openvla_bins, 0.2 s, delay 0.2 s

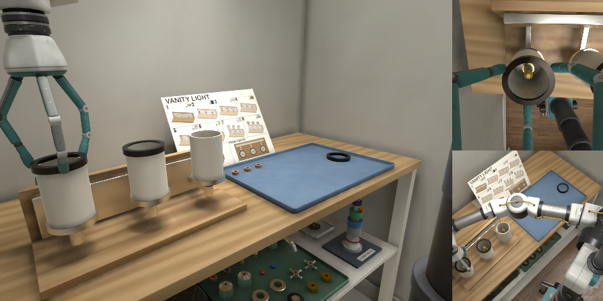R -296 16 485, 4 95 30, 99 -8 13, 80, tips 0 -45 199, 41 24 199, -41 24 199. Base. Camera 369, -3 -95 -30

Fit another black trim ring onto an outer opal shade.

128 130 128 128 128 128 96 128 128 128 128 128 128 128 128 128 128 128 128
